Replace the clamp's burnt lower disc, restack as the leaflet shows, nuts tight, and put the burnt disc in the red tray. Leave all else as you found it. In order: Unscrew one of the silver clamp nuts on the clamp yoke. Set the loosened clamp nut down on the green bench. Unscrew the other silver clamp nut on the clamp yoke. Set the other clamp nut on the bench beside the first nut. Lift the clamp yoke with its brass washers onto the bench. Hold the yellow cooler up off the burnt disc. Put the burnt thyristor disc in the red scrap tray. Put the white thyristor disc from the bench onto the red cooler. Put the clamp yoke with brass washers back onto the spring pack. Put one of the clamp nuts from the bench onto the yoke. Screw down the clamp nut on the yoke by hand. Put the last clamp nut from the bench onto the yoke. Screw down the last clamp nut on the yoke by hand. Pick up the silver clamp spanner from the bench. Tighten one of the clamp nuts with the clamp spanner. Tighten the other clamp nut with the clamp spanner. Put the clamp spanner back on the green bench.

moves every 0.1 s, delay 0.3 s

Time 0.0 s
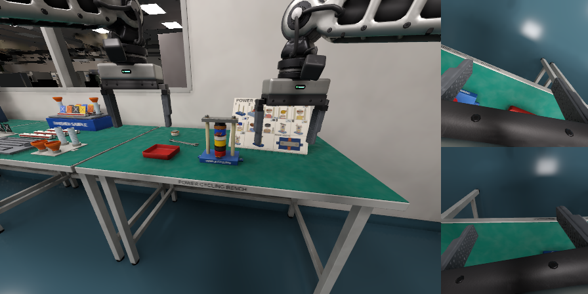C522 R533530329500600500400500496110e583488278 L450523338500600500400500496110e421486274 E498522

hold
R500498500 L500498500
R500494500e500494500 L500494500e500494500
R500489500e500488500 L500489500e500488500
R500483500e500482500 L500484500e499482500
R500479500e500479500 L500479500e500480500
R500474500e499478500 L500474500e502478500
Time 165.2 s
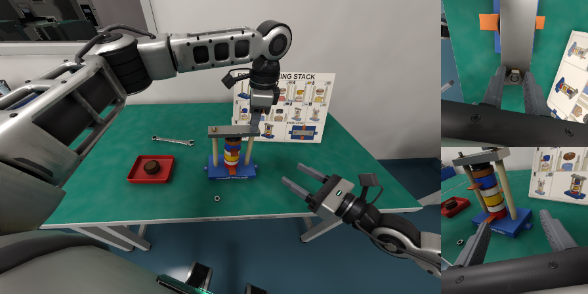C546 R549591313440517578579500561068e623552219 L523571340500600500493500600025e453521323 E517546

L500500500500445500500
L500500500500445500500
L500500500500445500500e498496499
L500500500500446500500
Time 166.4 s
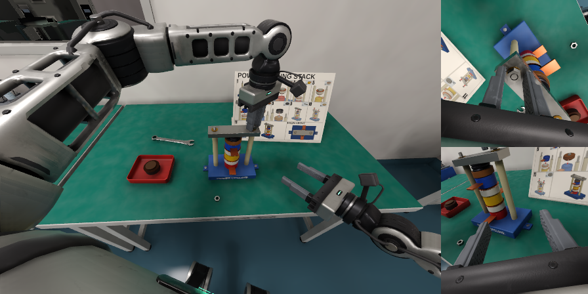C546 R549591313440517578579500561068e623552219 L523571340500600500437500422025e453518322 E517546

L500500500500500500475
hold
hold
hold
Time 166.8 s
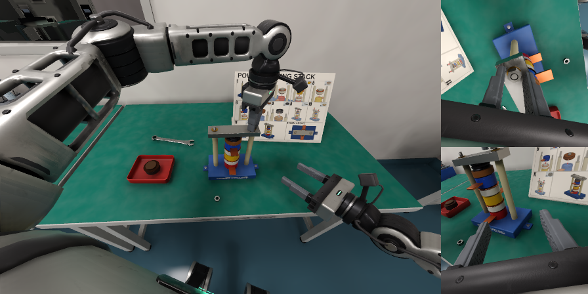C546 R549591313440517578579500561068e623552219 L523571340500600500446500416021e453518322 E517546

L500500499500512500500
L500500499500534500500e501500500
L500500499500549500500
L500500499500554501500
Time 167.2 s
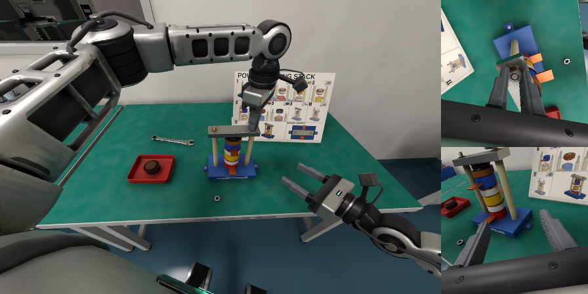C546 R549591313440517578579500561068e623552219 L523571341500600500441500419016e453518322 E517546

L499500499500555501500e499502500
L499500499500556500500
L499500499500556500500
L499500499500555501500
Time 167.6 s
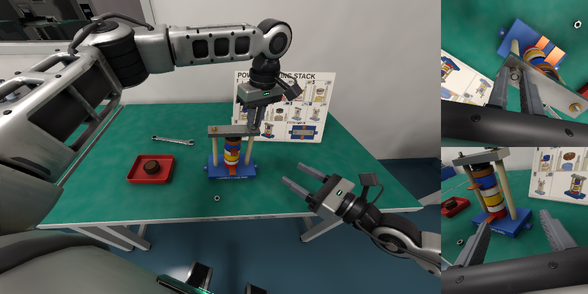C546 R549591313440517578579500561068e623552218 L523571341500600500402500481016e453519322 E517546

L499500499500555501500e500501500
L498500499500555501500
L498500499500555501500
L498500499500555501500
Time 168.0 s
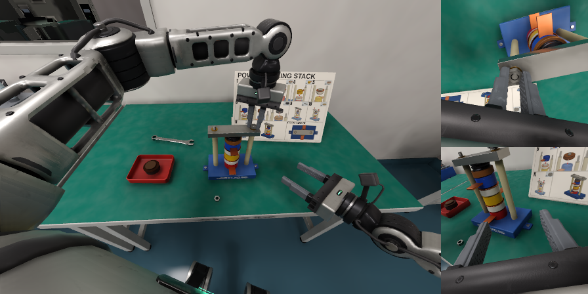C546 R549591313440517578579500561068e623552218 L523571341501600500418500558016e453520322 E517546

L498500499500555501500e500500500
L498500500500555501500
L498500500500555501500
L498500500500555501500
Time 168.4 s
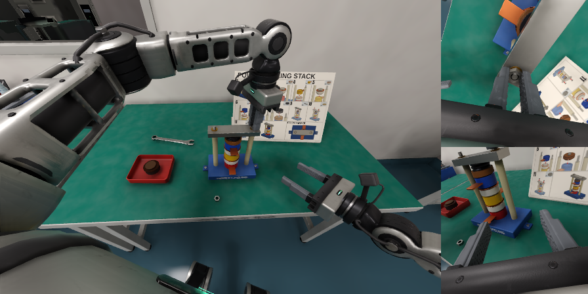C546 R549591313440517578579500561068e623552218 L523571340501600500485500599016e453522323 E517546

L498500500501555501500e500500500
L498500501501555501500
L498500501501555501500
L498500501500555501500
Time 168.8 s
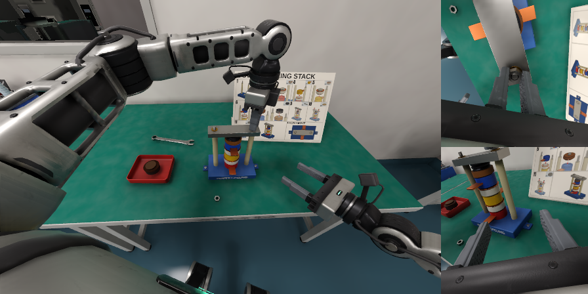C546 R549591313440517578579500561068e623552219 L523571340501600500561500579016e453523323 E517546

L498500501500555501500e501500500
L498500501500555500500
L499500501500555500500
L499500501501555500500e499500500
